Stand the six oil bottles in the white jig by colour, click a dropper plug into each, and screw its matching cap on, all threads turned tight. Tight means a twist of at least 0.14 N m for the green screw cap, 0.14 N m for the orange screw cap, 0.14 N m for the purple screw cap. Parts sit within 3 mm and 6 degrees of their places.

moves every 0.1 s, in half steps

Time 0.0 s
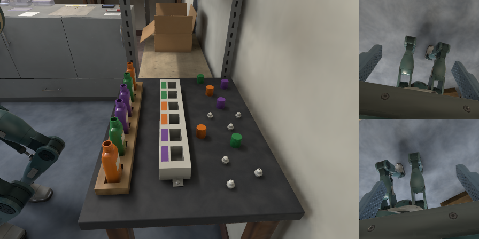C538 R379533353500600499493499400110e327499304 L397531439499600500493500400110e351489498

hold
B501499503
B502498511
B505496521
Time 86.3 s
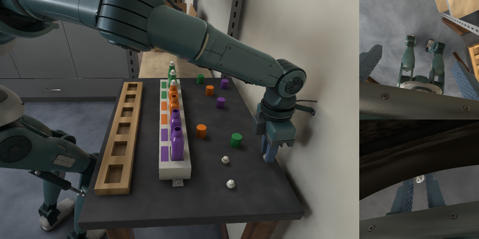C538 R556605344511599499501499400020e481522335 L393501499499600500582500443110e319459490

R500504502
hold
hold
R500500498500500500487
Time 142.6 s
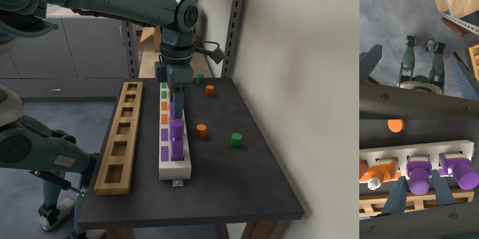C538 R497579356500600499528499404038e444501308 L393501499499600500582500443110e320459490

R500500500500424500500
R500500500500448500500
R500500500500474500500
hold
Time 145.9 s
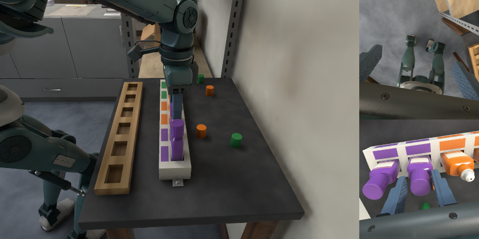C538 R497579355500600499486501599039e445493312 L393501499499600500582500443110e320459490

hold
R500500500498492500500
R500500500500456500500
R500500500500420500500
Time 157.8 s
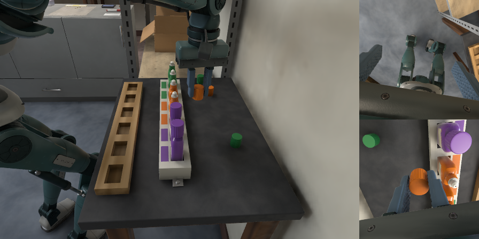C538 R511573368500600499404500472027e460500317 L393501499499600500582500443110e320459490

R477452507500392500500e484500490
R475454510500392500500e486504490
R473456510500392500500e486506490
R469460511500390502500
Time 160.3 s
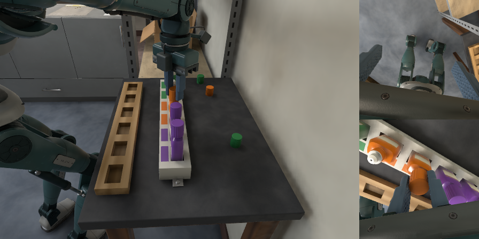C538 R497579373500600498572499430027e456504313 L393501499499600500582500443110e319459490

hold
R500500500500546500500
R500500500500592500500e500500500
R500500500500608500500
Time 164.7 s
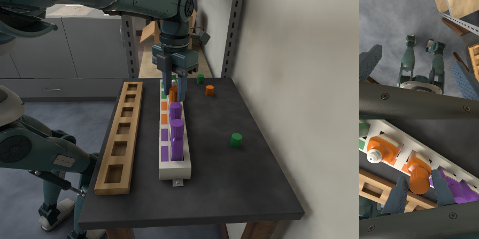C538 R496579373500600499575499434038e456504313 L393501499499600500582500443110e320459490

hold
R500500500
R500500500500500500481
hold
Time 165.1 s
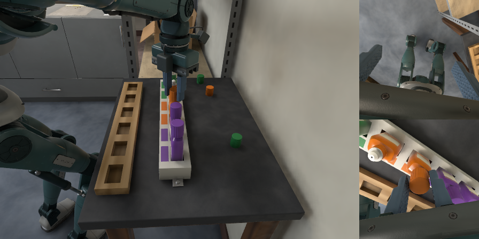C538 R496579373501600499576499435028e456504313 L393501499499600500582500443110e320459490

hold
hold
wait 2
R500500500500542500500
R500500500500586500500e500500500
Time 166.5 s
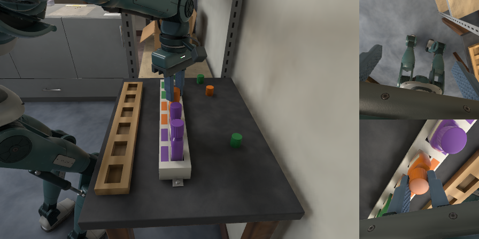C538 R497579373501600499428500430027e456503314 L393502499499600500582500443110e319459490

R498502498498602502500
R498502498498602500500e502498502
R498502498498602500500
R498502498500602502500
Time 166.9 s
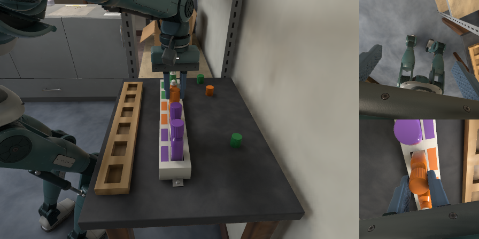C538 R497579373501600499401501490027e456502314 L393501499499600499582500443110e319459490

R498502498500600502500
R498502498498602502500e502498502
R498502498498602502500
R498502498500596502500
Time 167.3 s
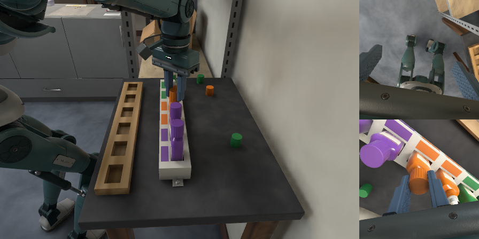C538 R497579373501600499428502569027e456501315 L393502499499600499582500443110e320459490

R496502499500576502500
R496502501498552502511e502502500
R496502501498526502500
R498500500500508502500
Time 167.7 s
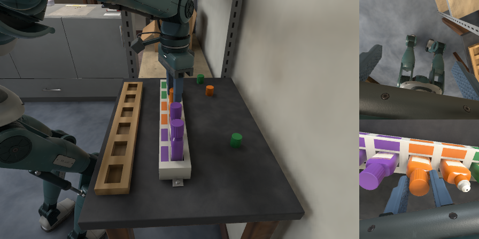C538 R496580373500600498462502592037e456501315 L393502499499600500582500443110e320459490

R500500500500502500500
R500500500500494500500
R500500500500456500500
R500500500500418500500
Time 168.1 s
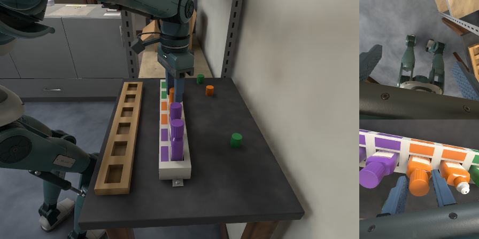C538 R496579373500600498450502586038e456500315 L393501499499600500582500443110e320459490

R500500500500402500500
R500500500500400500500e499508496
R500500500500400500500
R500500500500398500500
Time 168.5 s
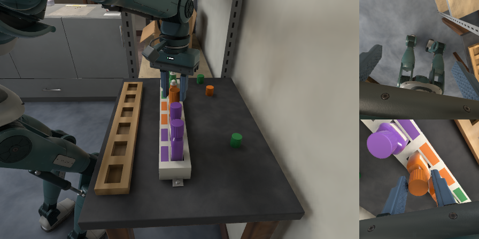C538 R496579373500600498404501529038e456501314 L393501499499600500582500443110e319459490

R500500500500398500500
R500500500500400500500e500510498
R500500500500398500500
R500500500500400500500
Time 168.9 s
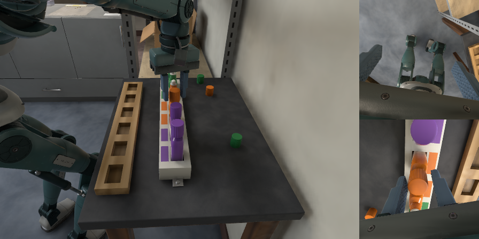C538 R496579373501600499411500455038e456503314 L393501499499600499582500443110e319459490

R500500500500398500500
R500500500500398500500e500508498
R500500500500398500500
R500500500500400500500
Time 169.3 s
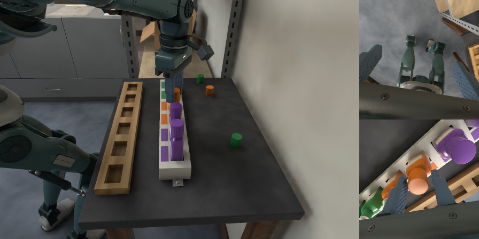C538 R496579373501600499459499409038e456503314 L393501499499600499582500443110e319459490

R500500500498398500500
R500500500498400500500e502508500
R500500500500400500500
R500500500500402502500
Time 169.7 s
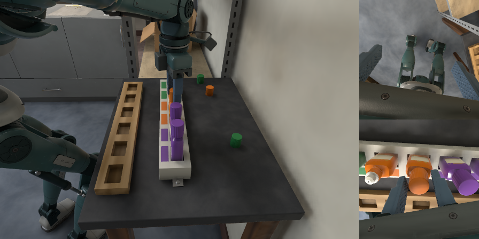C538 R496579373501600499542498409038e456504313 L393502499499600499582500443110e320459490

R500500500500424500500
R500500502500450500500
R500500500500474500500
hold
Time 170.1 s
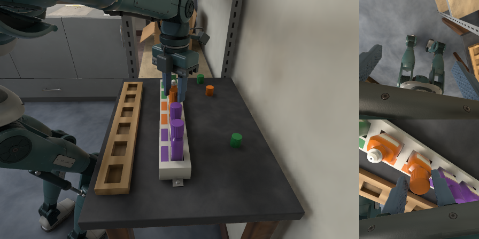C538 R496579373500600499575499434038e456504314 L393501499499600500582500443110e320459490

hold
R500500500500500500480
hold
hold
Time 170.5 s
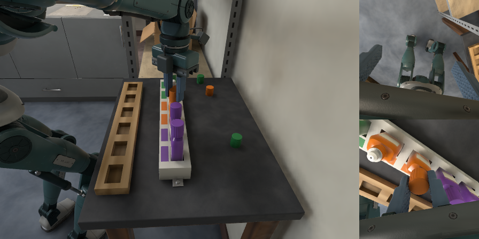C538 R496579373500600499576499435027e456504313 L393501499499600500582500443110e320459490

hold
hold
hold
R500500500500546500500e500504498
R500500500500592500500
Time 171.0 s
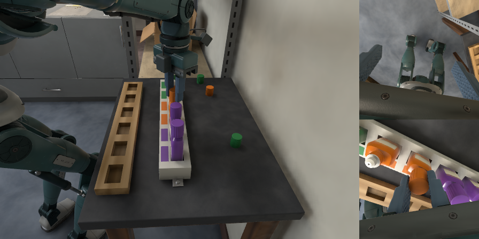C538 R496579373500600499566499425027e456504313 L393501499499600500582500443110e320459490

R500500500500608500500
R500500500500606500500e503498504
R500500500500608500500
R500500500500608500500
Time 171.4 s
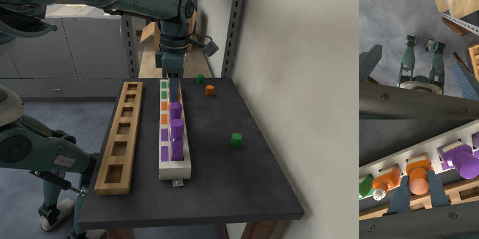C538 R496580373500600499481499402027e456504314 L393501499499600500582500443110e319459490

R500500498500608500500e500498502
R500500498500608500500
R500500498500608500500
R498500498498608500500e502498502
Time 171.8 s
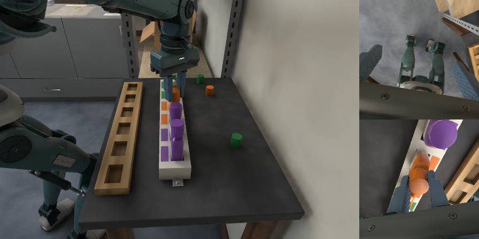C538 R497580373501600499416500447027e456502314 L393501499499600499582500443110e319459490

R498500498498610500500
R498500498498610502500
R498500498500608502500e500498502
R498500498498608502500
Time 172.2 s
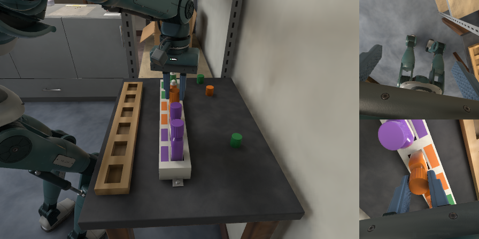C538 R497580373501600499403501526027e456502314 L393502499499600499582500443110e319459490

R498500498498610502500
R498500498498608502500e502496502
R496500499500610502500
R496500499500608502500
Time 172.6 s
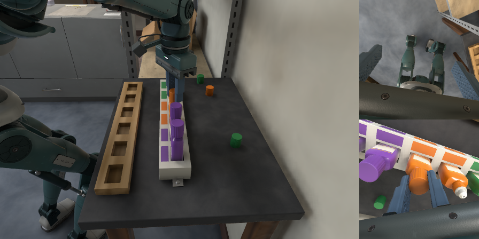C538 R497580373501600499453501588027e456501314 L393501499499600500582500443110e320459490

R496500501498608502500e505498503
R498500500498610502500
R498500500500608502500
R498500500500610502500e502500502
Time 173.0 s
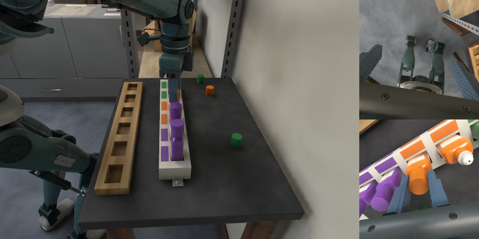C538 R497580373501600498523501597027e456499315 L393501499499600500582500443110e320459490

R498500500500608502500
R498500500500608502500
R498500500500610502500
R498500500500610500500e500496502
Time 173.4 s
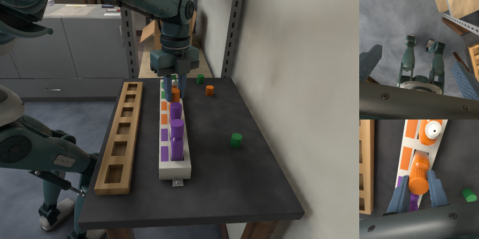C538 R497580373501600498591500541027e457498316 L393501499499600500582500443110e320459490

R498500500500608500500
R498500500500604502500
R498500500500582500500
R498500500500554500500e500500500
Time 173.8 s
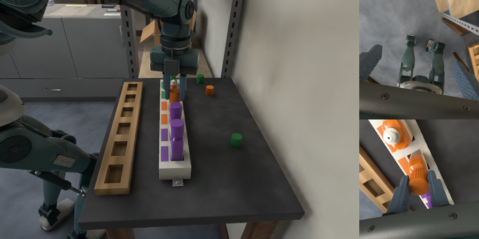C538 R497580373501600498597499476027e457497316 L393501499499600499582500443110e320459490

R498500498500530500500
hold
hold
R498500498500480500500
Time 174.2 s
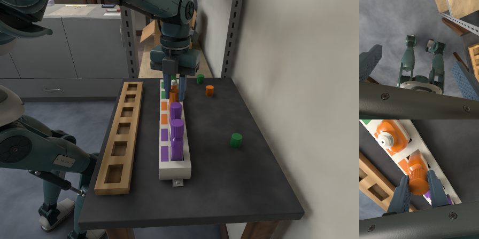C538 R497580373501600499596499471026e457497316 L393501499499600500582500443110e320459490

R498500498500462500524
R498500500500470500500
hold
hold
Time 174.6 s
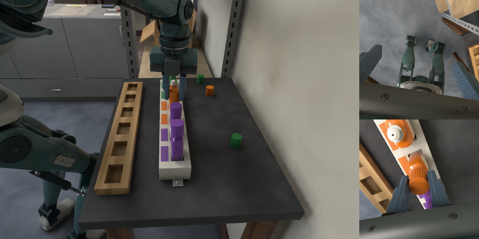C538 R496580373501600499599499487033e456497316 L393501499499600500582500443110e320459490

hold
hold
hold
hold
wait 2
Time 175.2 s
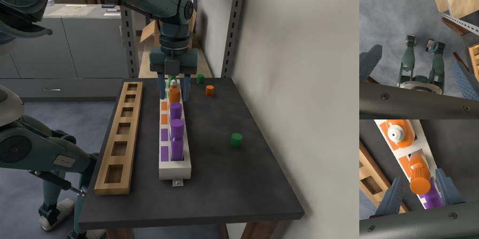C538 R496580373501600499599499487050e456497316 L393501499499600500582500443110e320459490

R500468500500494500500
R503436504500482500500
R508418515500446500500e495506495
R521418531500410502500e521524503
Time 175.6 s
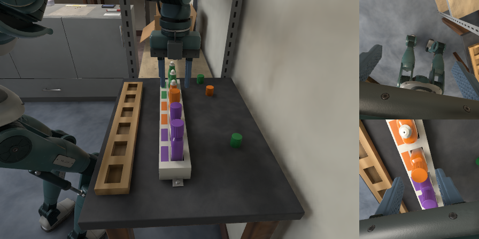C538 R497568374501600499600499507050e455497315 L393501499499600500582500443110e320459490

R534442556498392502500e558538526
R547472576498388500500e584550546
R553504585500388500500e590560560
R553522587500390500500
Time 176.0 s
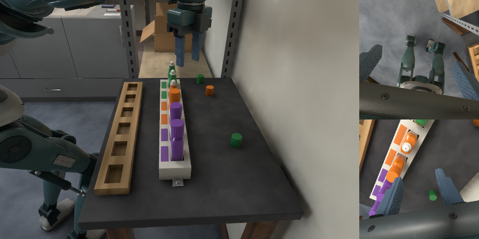C538 R506561389500600498562501578050e470507324 L393501499499600500582500443110e320459490

R551532586500392500500
R551538584502390500500
R551542584502390498500
R548546580500390498500
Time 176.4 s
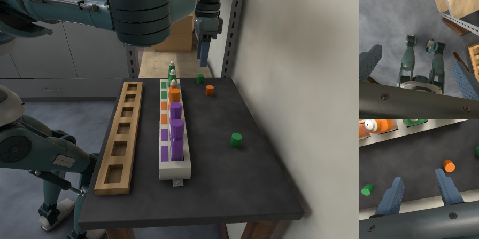C538 R518569408500600499484501599050e485523341 L393501499499600500582500443110e319459490

R545554574500390498500
R542568569500390498500
R534582554502390498500
R524586539502396500500e506528540
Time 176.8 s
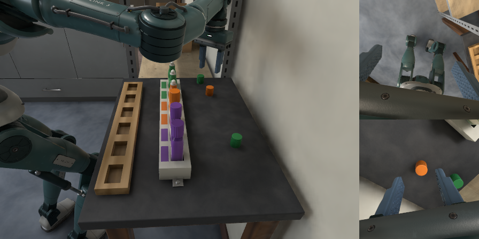C538 R525581421499600498422501563050e490535358 L393501499499600500582500443110e319459490

R515578522500422498500
R508558511502452498500
R502534502502478500500
R502510500500494500500
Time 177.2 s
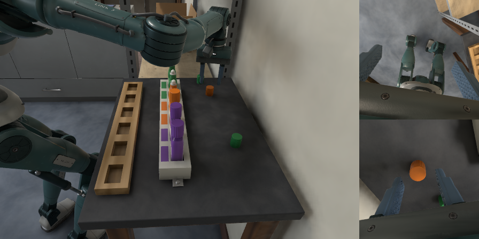C538 R528596425500600499401500517050e490539361 L393501499499600500582500443110e319459490

hold
hold
R502520498
R502538498
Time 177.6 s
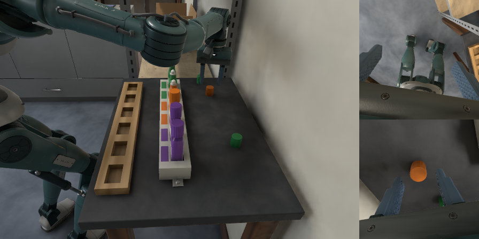C538 R528597425500600499401500516050e490539362 L393501499499600500582500443110e320459490

R500542500
R500532500500500498485
R500522500
R500510500
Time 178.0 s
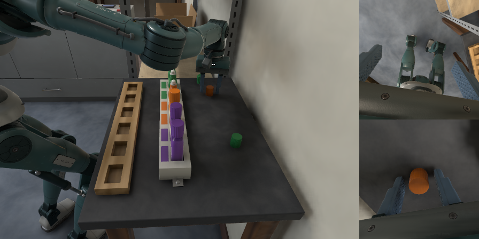C538 R529605425500600498401501516042e490542362 L393501499499600500582500443110e320459490

hold
hold
R500500500500500500483
hold
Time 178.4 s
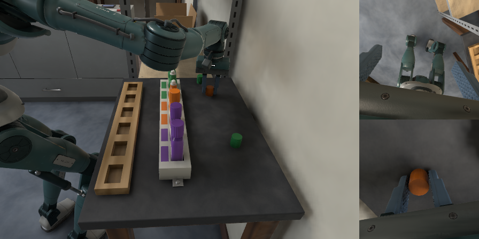C538 R528605425500600498401501516031e490542362 L393501499499600500582500443110e320459490

hold
hold
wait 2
R498472498500480502500
R495440497500454502500
